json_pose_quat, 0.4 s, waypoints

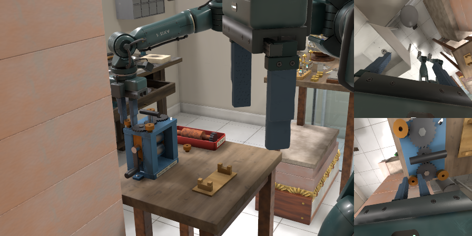R 596 -322 163, 0 0 -100, -79 62 0, 24. L 454 382 415, 0 0 -100, 0 -100 0, 110. Base. Camera 577 769 561, -10 -93 -35, -99 12 -4
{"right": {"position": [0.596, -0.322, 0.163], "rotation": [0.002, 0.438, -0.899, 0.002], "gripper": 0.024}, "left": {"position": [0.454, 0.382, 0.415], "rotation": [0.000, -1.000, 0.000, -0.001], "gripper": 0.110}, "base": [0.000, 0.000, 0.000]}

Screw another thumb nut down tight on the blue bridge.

{"right": {"position": [0.599, -0.319, 0.163], "rotation": [-0.003, 0.013, -1.000, -0.002], "gripper": 0.000}, "left": {"position": [0.455, 0.382, 0.414], "rotation": [0.000, -1.000, 0.000, 0.000]}}
